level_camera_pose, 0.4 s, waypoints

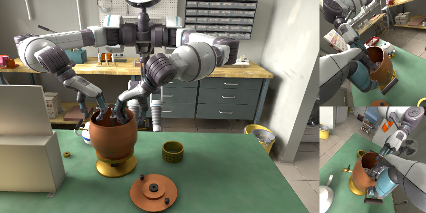R -265 421 787, 0 100 1, 97 0 -23, 40, tips 21 29 153, 29 88 154, 6 90 154. L -97 422 751, 0 100 1, 97 0 -23, 40, tips 21 -29 153, 30 -89 154, 6 -89 154. Base. Camera 1482, 1 43 90, 100 -2 0
R434605447500600501597500477040t500500500i500500500m500500500 L476605438500600501597500477040t500500500i500500500m500500500 B500500500

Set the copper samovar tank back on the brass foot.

R434605447500600501597500477046t500497500i500503500m500502500 L476605438500600501597500477074t500519500i500482500m500483500
